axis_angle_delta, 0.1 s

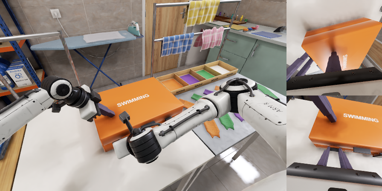R 450 -96 868, 61 3 -79, 6 -100 0, 36. L 566 -65 922, 18 -51 -84, 98 4 19, 0. Base. Head -24 40. Camera 146 -35 1361, 70 -31 -64, -41 -91 0

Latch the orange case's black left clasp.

right position: 0.6 0.1 0.0; rotation: 0.00 0.00 -1.00 0.5; gripper: 3.1
left position: -0.1 0.0 -0.6; rotation: 0.58 0.81 -0.07 0.6; gripper: 0.3
base: 0.0 0.0 0.0
